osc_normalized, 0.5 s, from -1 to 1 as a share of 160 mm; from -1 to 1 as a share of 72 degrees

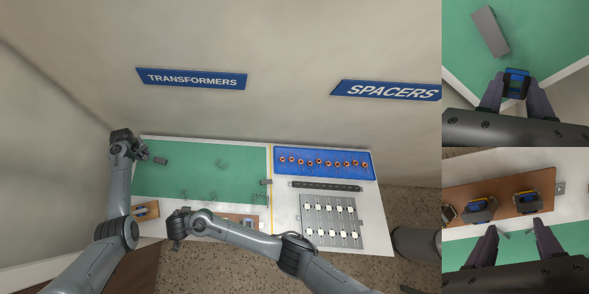R 233 132 888, 17 -1 -98, 6 100 0, 55. L 512 382 860, 0 0 -100, -65 76 0, 36. Base. Head 0 69. Camera 216 0 1733, 36 0 -93, 0 -100 0

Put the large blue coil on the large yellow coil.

[0.238, -0.540, -0.017, -0.003, 0.032, 0.032, -0.72, -0.461, -0.597, 0.198, 0.004, -0.001, -0.144, 0.35, 0.000, 0.000, 0.000, 0.000, 0.000]
